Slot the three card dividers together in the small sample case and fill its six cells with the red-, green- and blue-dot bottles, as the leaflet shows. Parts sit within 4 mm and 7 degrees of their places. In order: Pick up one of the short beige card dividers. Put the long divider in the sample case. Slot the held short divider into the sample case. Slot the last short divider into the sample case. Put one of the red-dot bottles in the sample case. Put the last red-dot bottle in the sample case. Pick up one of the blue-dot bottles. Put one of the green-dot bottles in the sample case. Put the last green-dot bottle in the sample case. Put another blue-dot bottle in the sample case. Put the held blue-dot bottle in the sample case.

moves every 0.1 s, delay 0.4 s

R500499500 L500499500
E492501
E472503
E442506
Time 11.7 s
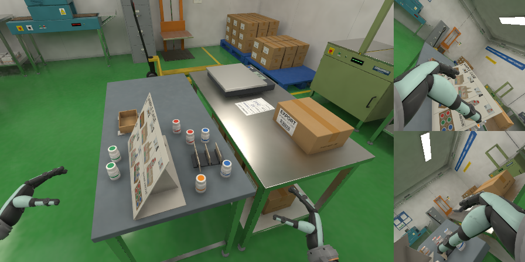C540 R559620320426493567567487573081t513490603i518589604m503590605e591616204 L414600321593499536536498407080t513510603i518411604m503411605e409622219 E500537

E410509
E382511
E361513
E350514
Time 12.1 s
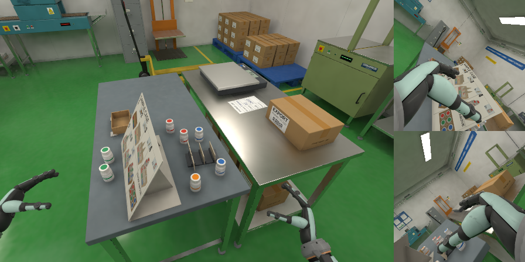C540 R553620323421493562562487578081t513490603i518589604m503590605e592616210 L408600316591499542542498409080t513510603i518411604m503411605e410622214 E496538

E348515
E357514
E375512
E401510
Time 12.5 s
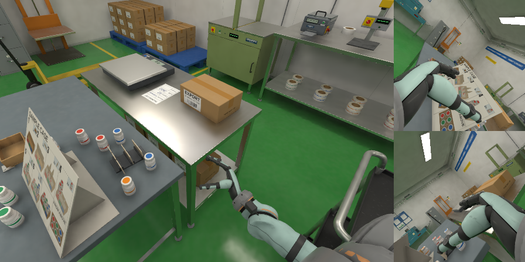C542 R509619338403493523524487596081t513490603i518589604m503590605e592616251 L380600271565499576576498435080t513510603i518411604m503411605e425621179 E472540

E434506
hold
hold
hold
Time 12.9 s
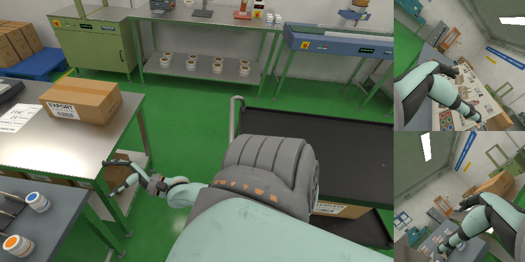C545 R437618320411493456457487589081t513490603i518589604m503590605e557615307 L382599187501499600600498499080t513510603i518411604m503411605e475620145 E432544

hold
hold
hold
hold
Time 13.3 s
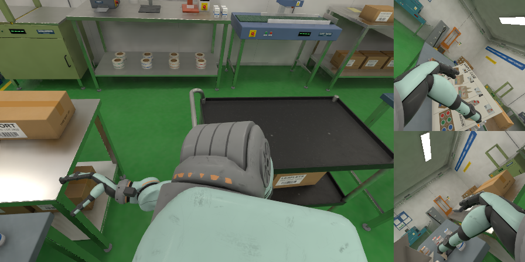C545 R423618309419493441442487581081t513490603i518589604m503590605e543615316 L391599168484499599599498516080t513510603i518411604m503411605e490620142 E422545

E507500
E527499
E556498
E589497
E617495
E638494
E649494
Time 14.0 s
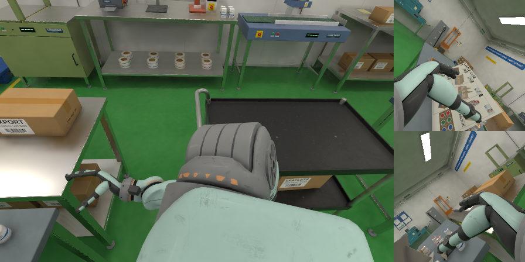C545 R426618311418493444445487582081t513490603i518589604m503590605e546615315 L389599171487499599599498513080t513510603i518411604m503411605e487620142 E424545

E648494
E636495
E615495
E585496
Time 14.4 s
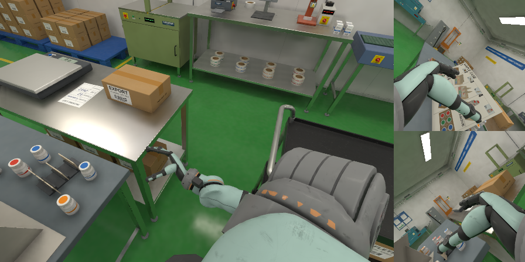C545 R468618335401493486487487598081t513490603i518589604m503590605e577615285 L374599225532499595595498468080t513510603i518411604m503411605e449620156 E450544

E550498
hold
hold
hold
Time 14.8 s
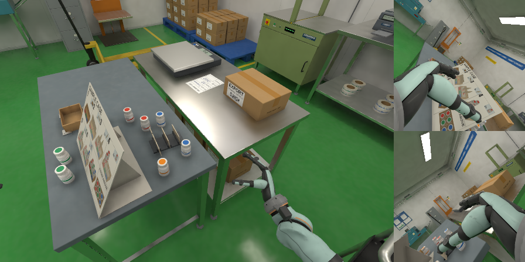C545 R538618331413493549550487586081t513490603i518589604m503590605e594615225 L396599303583499555555498417080t513510603i518411604m503411605e414620202 E488542

hold
hold
hold
hold
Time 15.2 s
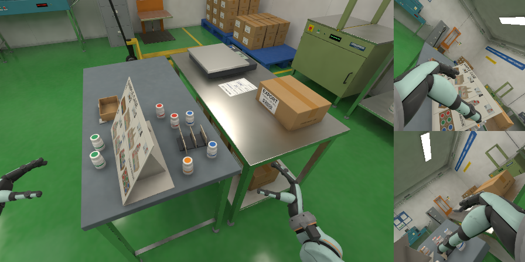C544 R550618326420493560560487579081t513490603i518589604m503590605e592615213 L406599315589499545545498411080t513510603i518411604m503411605e411620212 E495542

B504507497
B511519493
B519531489
B525540485
B528546482
B529549481
B528546483
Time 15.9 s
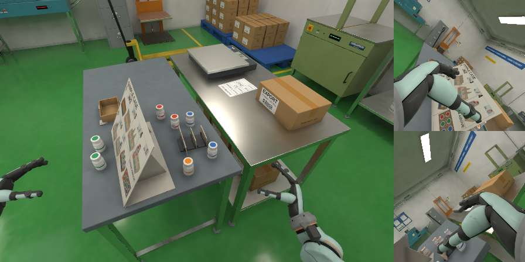C544 R549619326420492560560488579081t513490603i518589604m503590605e589615215 L405598315589499545545499411080t513510603i518411604m503411605e408620214 E495542

B524540485
B518531488
B511518493
L505496497
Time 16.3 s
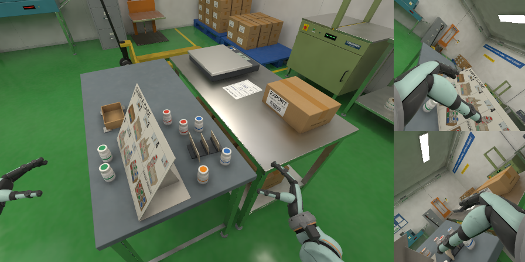C545 R551618326420494560560487579081t513490603i518589604m503590605e593615213 L406599315589499545545498411080t513510603i518411604m503411605e411620212 E495542

hold
hold
hold
hold
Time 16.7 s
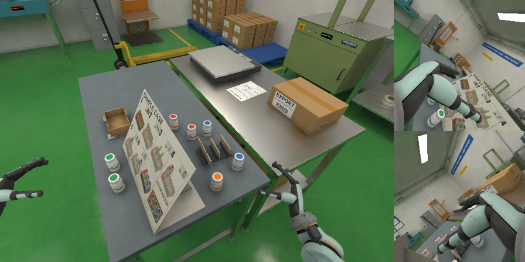C545 R552618325420494560560487579081t513490603i518589604m503590605e594615212 L407599314590498544544498410080t513510603i518411604m503411605e412620212 E495542

hold
hold
hold
hold
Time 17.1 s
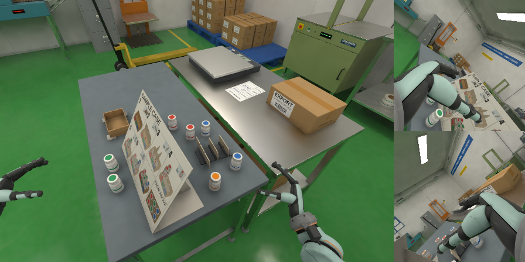C544 R550619326420493560560487579081t513490603i518589604m503590605e591615214 L406598315590499545545498410080t513510603i518411604m503411605e409620213 E495542

R500499500
R495501506498498499500
R485504518495493496500
R476508531491490493500
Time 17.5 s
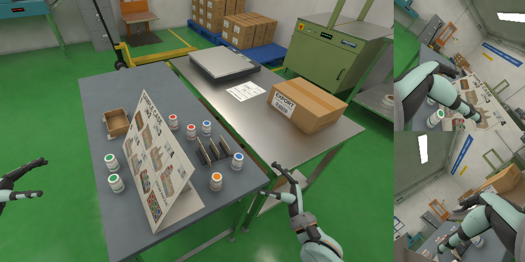C545 R551618326420493560560487579081t513490603i518589604m503590605e593615213 L406599315590499545545498410080t513510603i518411604m503411605e411620212 E495542

R472510541487488490500
R472509548484489486500e506504562
R477505553483493482500e505498570
R486499556483498480500e503491571
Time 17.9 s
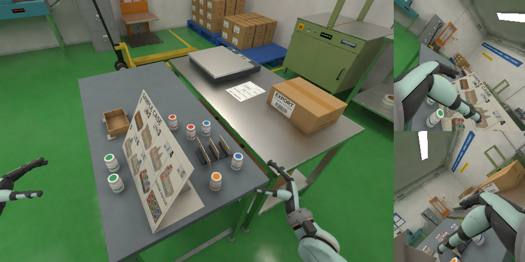C544 R548619328418496558558488581081t513490603i518589604m503590605e593616218 L406599315590499545545498410080t513510603i518411604m503411605e411620213 E495542

R496491554486503479500e501485568
R504484547490507480500e499482558
R508481537493509484500e498482546
R508483525496507489500e498486531
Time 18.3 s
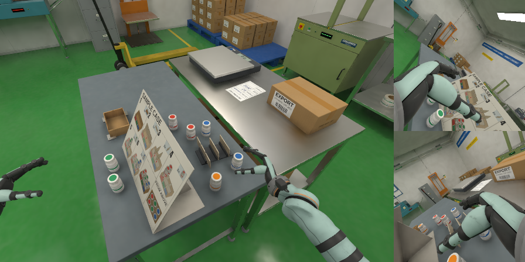C545 R535625349412524541541498591081t513490603i518589604m503590605e595617244 L406599314589499545545498411080t513510603i518411604m503411605e411620212 E495542

R506489512498504494500e498492516
Re499498505
hold
hold
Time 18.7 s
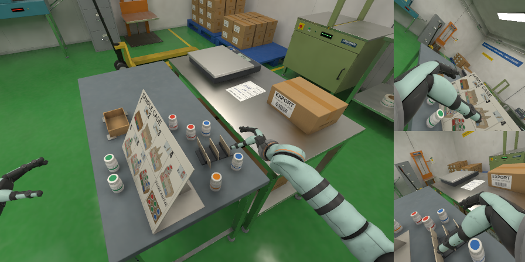C545 R535622368423551540547501588081t513490603i518589604m503590605e596610269 L406599314589499545545498411080t513510603i518411604m503411605e411620212 E495542

R500498500
R499497500500502499500t500505501i500495501m500495500
R499493500499506498500t500510501i500490501m500489500
R498492501498510496500t500511501i500488501m500488500
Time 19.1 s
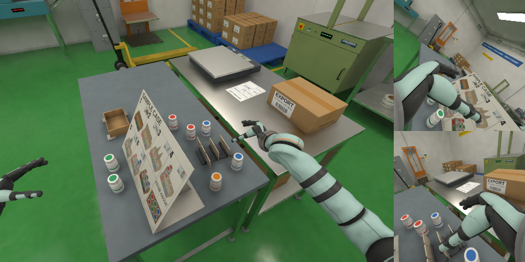C545 R537619373430557542551500586081t513490603i518589604m503590605e596608273 L406599314589499545545498410080t513510603i518411604m503411605e411620212 E495542

R497496503496514495500t500512500i500488500m500488500
R496504505495517494500t500512500i500489500m500488500
R495515506495517494500t500512500i500489500m500488500
R495524506495518494500t500513500i500489500m500488500e466508506
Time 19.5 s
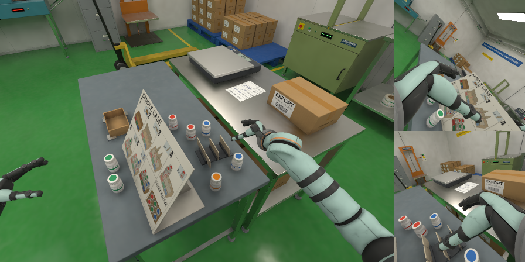C545 R537618373432559544555500584077t513494604i518583605m503585605e593609273 L406599314590499545545498410080t513510603i518411604m503411605e411620212 E495542

R496527506494518495500t500511500i500488500m500488500
R496528505494518495500t500510500i500494500m500495500
R496529505493518495500t500503500i500495500m500495500
R496527506493517496500t500503500m500497500
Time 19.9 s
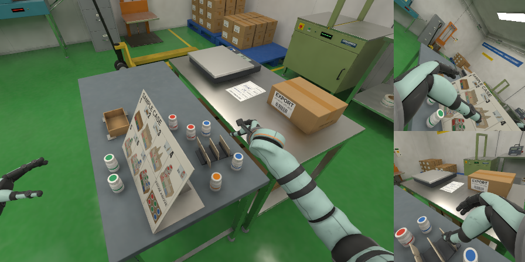C545 R536621376449567554572500569048t513509605i518569606m504569605e580614276 L406599314589499545545498411080t513510603i518411604m503411605e411620212 E495542

R496525507494516497500t500504499i500494499m500497499
R496522506495514497500t500501500i500499500m500499500
R497515505496510498500t500501500
R499508503497506499500
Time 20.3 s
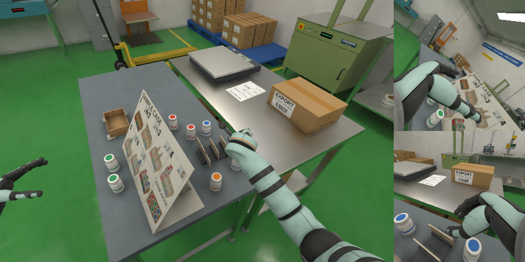C545 R535634379469575558588500547027t513520605i518559606m504560605e565616279 L406599314589499545545498411080t513510603i518411604m503411605e411620212 E495542

R500503500498503500500
hold
R501498499
hold
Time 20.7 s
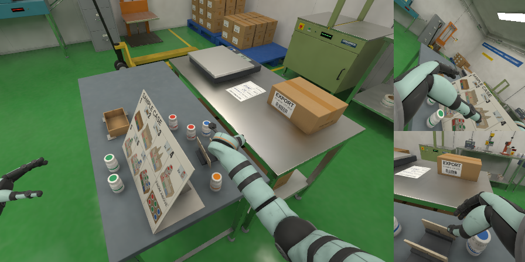C545 R534644382484581557596500528022t513522604i518556605m504557605e553613284 L406599314589499545545498411080t513510603i518411604m503411605e411620212 E495542

hold
hold
R502498499
R502497499
hold
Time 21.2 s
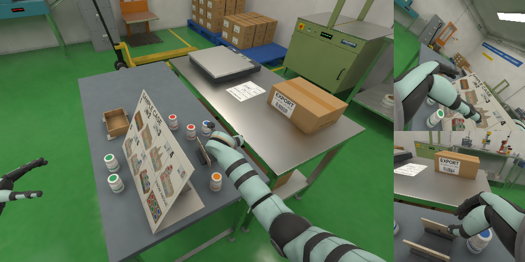C545 R534645382485582555597500526022t513522605i518557606m504557605e551612285 L406599314590499545545498410080t513510603i518411604m503411605e411620212 E495542

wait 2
R500507502
R499516505
R498517507e499492510
R498515507t500503500i500496500m500497500e498491511
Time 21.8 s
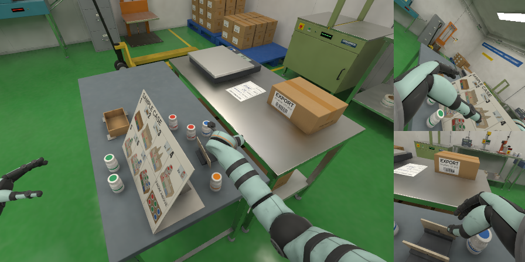C545 R534644382485582555597500526022t513522605i518557606m504557605e551612285 L406599314590499545545498410080t513510603i518411604m503411605e411620212 E495542

R499513506t500505500i500494500m500495500e495491510
R498510505t500505500i500494500m500495500e494491509
R499505503t500505500i500493500m500495500e496495506
Rt500505500i500493500m500495500e499499502
